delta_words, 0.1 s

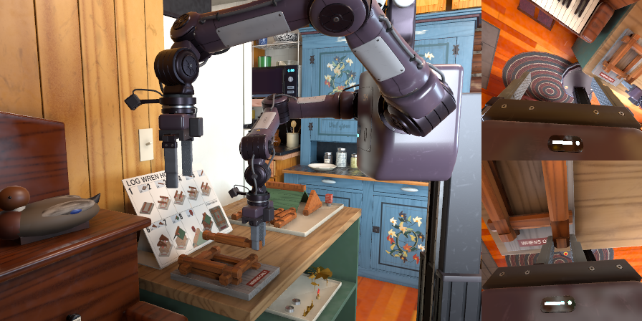R 49 406 1088, 1 100 0, 51 0 86, 26. L -120 138 747, 0 100 0, 9 0 100, 110. Base. Camera 499, 0 14 99, 100 1 0

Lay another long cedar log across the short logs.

R left 3 down 17 near 6 ccw 1 tipleft 1 close 26 L away 1 tipaway 0 B500500500
